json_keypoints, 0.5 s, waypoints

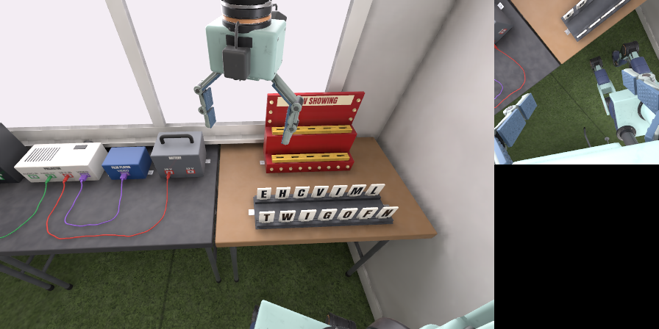R 308 267 483, 0 0 -100, 0 -100 0, 138. Base. Camera -5 160 751, 64 22 -74, 32 -95 0
{"arm": {"points": [307.3, 267.6, 602.9, 307.5, 346.5, 482.8, 307.6, 188.5, 483.0]}, "base": [0.0, 0.0, 0.000]}

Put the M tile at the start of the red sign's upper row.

{"arm": {"points": [307.8, 267.6, 602.7, 307.8, 346.7, 482.7, 307.9, 188.7, 482.7]}, "base": [73.1, -70.5, 0.218]}
